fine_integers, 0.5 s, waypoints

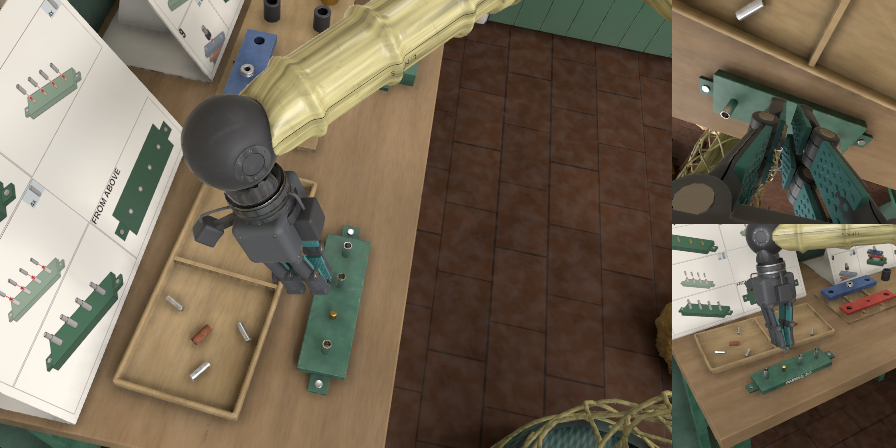R 697 125 76, -36 -7 -93, 35 -93 -6, 9. Camera 555 418 755, 19 -47 -86, -86 -50 9
69654,12521,7648,30285,5692,-5852,931

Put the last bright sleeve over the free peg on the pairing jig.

67545,13870,6355,28887,5011,-8462,0
